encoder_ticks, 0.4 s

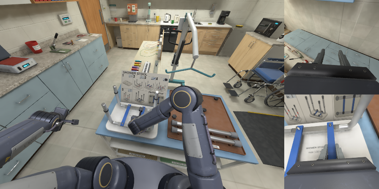R joints -32 63 20 109 72 -61 133, 449 92 62, 70 -2 -72, -2 -100 0, 24. L joints 7 -21 -37 130 115 -21 -89, 271 519 220, 45 45 -77, -88 7 -47, 45. Torso joints 512. Base. Camera 51 16 728, 69 12 -71, 18 -98 0
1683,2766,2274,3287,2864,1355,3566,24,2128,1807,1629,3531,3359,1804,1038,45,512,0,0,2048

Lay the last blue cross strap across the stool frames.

1686,2765,2272,3290,2858,1355,3571,0,2129,1806,1630,3532,3358,1804,1039,45,512,0,0,2048
